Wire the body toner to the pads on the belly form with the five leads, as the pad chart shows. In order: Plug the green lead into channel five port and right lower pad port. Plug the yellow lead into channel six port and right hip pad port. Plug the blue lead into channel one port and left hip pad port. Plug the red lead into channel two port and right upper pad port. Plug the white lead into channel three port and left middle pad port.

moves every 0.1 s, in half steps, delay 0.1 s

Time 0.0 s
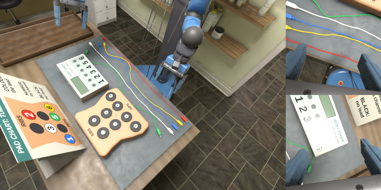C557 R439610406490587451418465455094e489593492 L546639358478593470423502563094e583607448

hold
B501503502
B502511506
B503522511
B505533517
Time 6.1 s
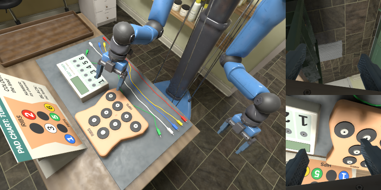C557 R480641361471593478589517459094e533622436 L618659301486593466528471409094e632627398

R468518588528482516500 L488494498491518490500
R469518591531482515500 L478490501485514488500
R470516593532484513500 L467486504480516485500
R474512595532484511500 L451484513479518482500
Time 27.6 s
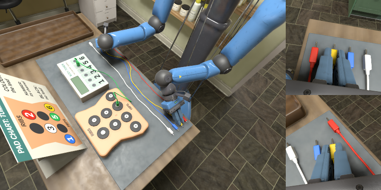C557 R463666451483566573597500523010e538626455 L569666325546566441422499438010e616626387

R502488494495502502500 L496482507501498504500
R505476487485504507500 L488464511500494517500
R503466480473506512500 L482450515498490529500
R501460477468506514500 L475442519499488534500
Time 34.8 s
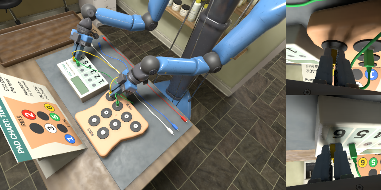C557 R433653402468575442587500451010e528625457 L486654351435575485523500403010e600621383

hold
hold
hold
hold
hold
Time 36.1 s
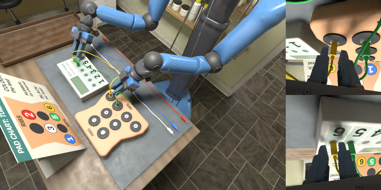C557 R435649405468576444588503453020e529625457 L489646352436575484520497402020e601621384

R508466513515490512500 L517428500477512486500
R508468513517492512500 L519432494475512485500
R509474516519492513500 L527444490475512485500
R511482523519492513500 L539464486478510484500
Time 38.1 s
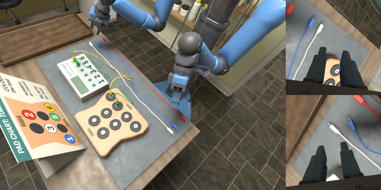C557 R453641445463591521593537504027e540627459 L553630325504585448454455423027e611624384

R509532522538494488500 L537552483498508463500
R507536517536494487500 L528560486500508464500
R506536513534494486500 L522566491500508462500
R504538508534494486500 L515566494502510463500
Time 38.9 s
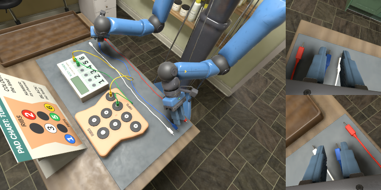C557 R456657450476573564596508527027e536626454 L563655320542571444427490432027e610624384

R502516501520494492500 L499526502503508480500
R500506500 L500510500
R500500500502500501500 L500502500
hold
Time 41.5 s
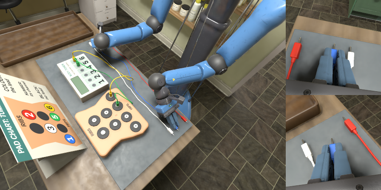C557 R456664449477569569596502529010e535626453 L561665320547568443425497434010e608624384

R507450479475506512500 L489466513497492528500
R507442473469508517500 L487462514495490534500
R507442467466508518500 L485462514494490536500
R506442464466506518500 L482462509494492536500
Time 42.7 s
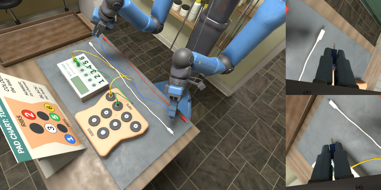C557 R459627419453587511588548499010e535626452 L550641323494580440460443428010e620626388

R505478417463500510500 L466486495502498539500
R504490415464500511500 L466492495504498537500
R504496415465500509500 L466496495505500535500
R506500415466498505500 L467498493505500534500
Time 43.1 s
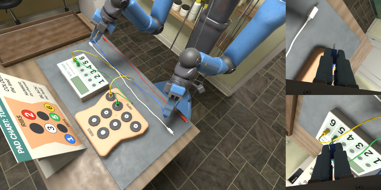C557 R460624398446583486584552483010e536625450 L541639322470576443480436425010e623627389

R504500415469498504500 L464500494508500532500
R504500415470498502500 L464500494511500529500
R504502415472498501500 L465498492512502527500
R501502418475500498500 L465498492512500525500
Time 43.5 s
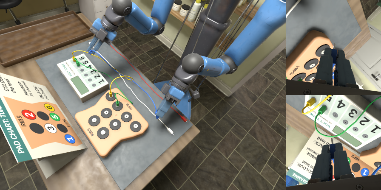C557 R461624379445577468583548473010e536625448 L533639320454573449494440420010e624627388

R502500420477500494500 L464498494516500522500
R501500429477500492500 L465498492519500519500
R502500437480500491500 L465500492519500517500
R500502449482500490500 L467498493520498515500
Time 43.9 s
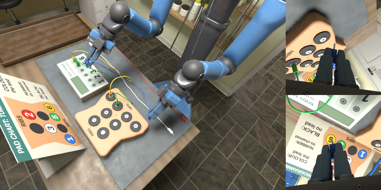C557 R461624364449574456586538465010e533624443 L525639318444572459503452412010e620626385

R501508460483500488500 L468498493523498514500
R500522475484502486500 L470500494525496513500
R499534485486504485500 L474504495526494511500
R498548493487504483500 L480512495525494508500
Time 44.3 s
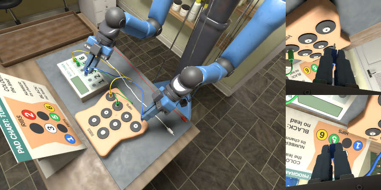C557 R461629359456574449588526461010e532623443 L520639317439573469509467406010e615625380

R499556497488506481500 L485520495527494507500
R497558501489506482500 L489526496527492507500
R499556504491506482500 L491528495528490505500
R503550510491508482500 L495528496526490505500
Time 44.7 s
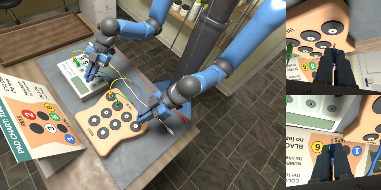C557 R460641359464575445589510455010e533624446 L517644316437575481516488402010e612624377

R507540517491508484500 L499522497521490507500
R512526525492506491500 L502514501513492505500
R517512531497504497500 L502506501508496503500
R515502524 L502502501
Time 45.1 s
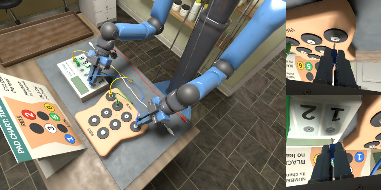C557 R463648365467575443587501451010e537626451 L517648316435575486522500402010e612624376

R508500513
hold
hold
hold
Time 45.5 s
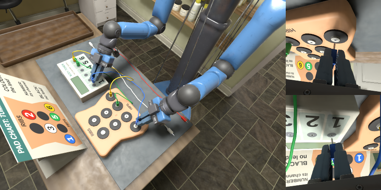C557 R464648365467575443587501451010e539626452 L517648316435575486521500402010e612624376

hold
L500498500
hold
R500500500498500499500 L500500500
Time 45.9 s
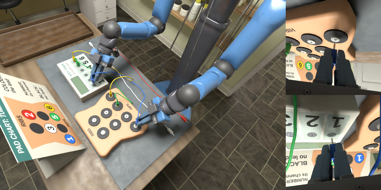C557 R464648365467575443587501451010e538626452 L517648316435575486521500402010e612624376

R501502498 L498504499
R501506498 L498506499500498500500
R500508500 L500508500
R500508500 L499510502
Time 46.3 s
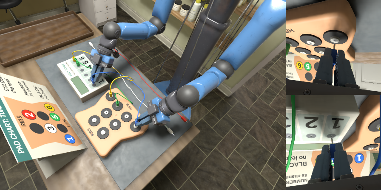C557 R464649365467575442587500451010e539626453 L516650315435575485522500403010e612624376

R500508500 L500510500
R500516500 L500514500
R502526501503500499500 L502526501501500498500
R502538501506498496500 L501538503502500494500
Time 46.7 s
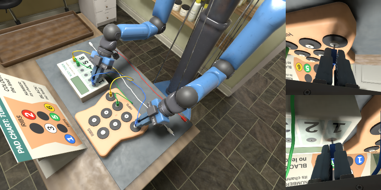C557 R464652365466574442587501451010e539626453 L516652315435574485522500403010e613624376

R502554501509498492500 L501554503503500491500
R502558501 L501558503505500487500
R502562501511500491500 L501560503
R502562501 L499562502
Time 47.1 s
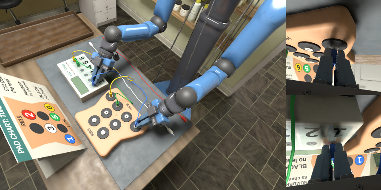C557 R464653365466573440587501451010e539626453 L516654316434573483523498403010e613623377

hold
hold
hold
R502544501 L502542501506502487500
R502520501509500492500 L500520500505502491500
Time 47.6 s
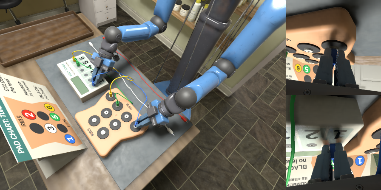C557 R464653365466573441587501451010e539626453 L516654315434573483523499403010e613624377

R502506501506500494500 L500506500504502493500
R502498501504500495500 L500498500503500497500
R502496501 L502496501
R502498501500500500500 L502498501
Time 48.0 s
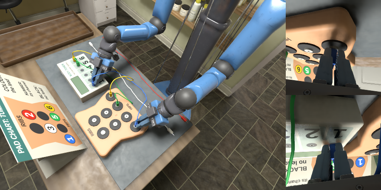C557 R464653365468575442587500451010e539627453 L516654315435575485522500402010e613624377

R502500501 L502500501
hold
hold
hold
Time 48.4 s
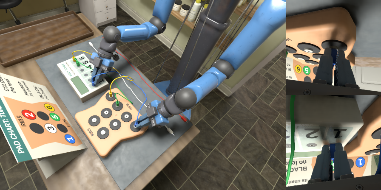C557 R464653365467575442587500451010e539626453 L516654315435575485522500403010e613624377

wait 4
R502500501500498500510 L503500503500500500510
hold
hold
hold
L502500501
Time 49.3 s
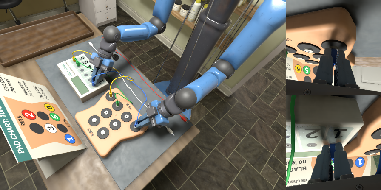C557 R464653365468575442587500451020e539626453 L516654316435575485522500403020e613624377

hold
R501496503 L502498501
R502486505 L506494502
R506470513502500501500 L512484502499502497500
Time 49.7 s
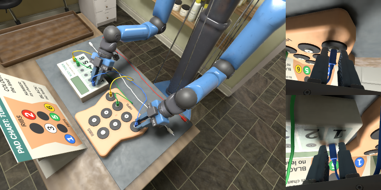C557 R464652366468575442587500451020e540626454 L517653316435575485522500403020e614624377

R511452518506496502500 L520474505496504494500
R510436520513492506500 L521468507491508490500
R507426517520486511500 L519466506486514485500
R504426518523484512500 L515466505482516479500
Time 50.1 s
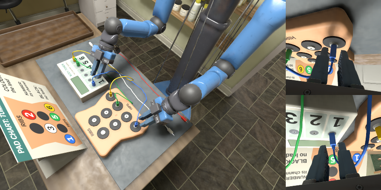C557 R466641369467577445589506455020e538626452 L521648317439577484517494402020e614624377

R501434528526484511500 L515468505480516478500
R496446541528484512500 L521472507482516479500
R496462556527484514500 L531480508482514479500
R497480571528486512507 L540490512481514476507
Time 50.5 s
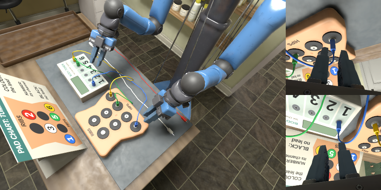C557 R466628377466584457593522470020e533625447 L525641318449584479503478402020e612624377

R497492588528486512500 L550496515481514475500
R496500598528486510500 L554500514483512475500
R494502604530488510500 L558502516484512473500
R491502605533488509500 L558502516484512473500
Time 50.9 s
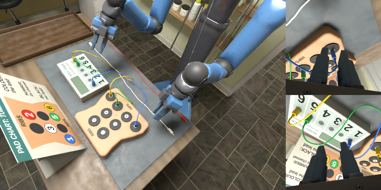C557 R465626399462589473592536488027e536626452 L538641321465589471486464408027e615625381

R493504607533488507500 L561502514484512471500
R493502607533488507500 L561502514485512470500
R493504607536488506500 L561502514488512468500
R493504607536488506500 L560502516488512468500
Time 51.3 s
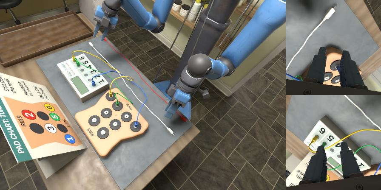C557 R464626419459591489591541504027e539626457 L550641324480591464471459413027e620626385

R493504607537488504500 L558502516488512466500
R493504606539488503500 L559504514489510464500
R492508603540488501500 L557506513491510465500
R493520595538488500500 L553512512493512466500
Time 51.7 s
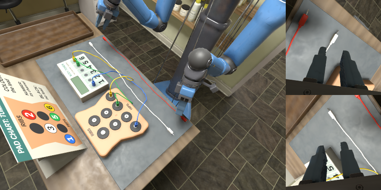C557 R463627442457590511589539524027e544627460 L562642327499590457454461420027e624627389

R495536583538488500500 L545520511493512466500
R496552568539486498500 L537530509493512464500
R496564556539486498500 L531536508493512464500
R496572541537486498500 L523540506495514466500
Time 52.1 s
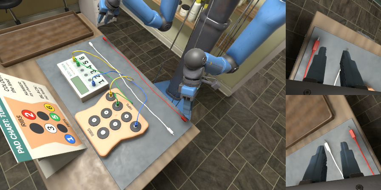C557 R462636459456585531586529542027e554627464 L572647329519585451437472427027e628627391

R499576527537486498500 L515540505496514467500
R501572515537486496500 L508538503497514465500
R500566506537484496500 L504536501497514465500
R500556500533486496500 L501532503496512469500
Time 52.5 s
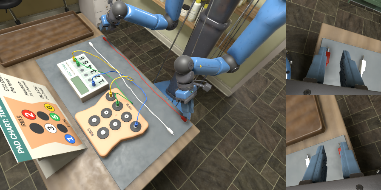C557 R461652465454575549581512557027e560626467 L575655330534576445425488436027e627627391

R501542498527488496500 L499522502498510474500
R500524500516492497500 L497512501500508483500
R502510501506496500500 L499506502
L502502501
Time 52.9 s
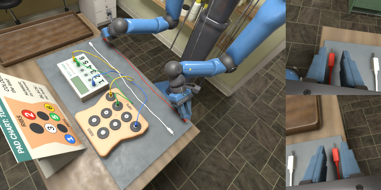C557 R461660465452566557576500564027e560626469 L575660331543569441419500441027e625627391

hold
R500500500 L500500500500500500500
hold
hold
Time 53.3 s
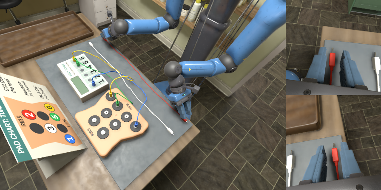C557 R462660465451566557576501565027e561626469 L575660331543569441419500441027e625627391

hold
hold
L500498500
hold
hold
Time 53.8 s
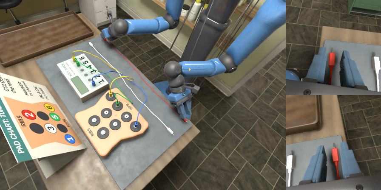C557 R462660465451566557576501564027e561626469 L575660331543569441419500441027e625627391

hold
R500506500 L501506498
R500512500501502498500 L499512497500502500500
R499520502 L499522497
R499526502 L498528499
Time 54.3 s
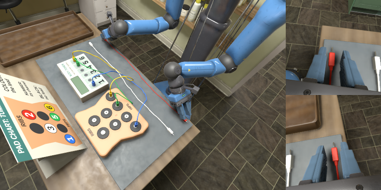C557 R461662465452567557577500564027e560626468 L575662330542569441419500442027e625627391

R500524500 L500524500
R500514500 L500516500
R500506500
hold
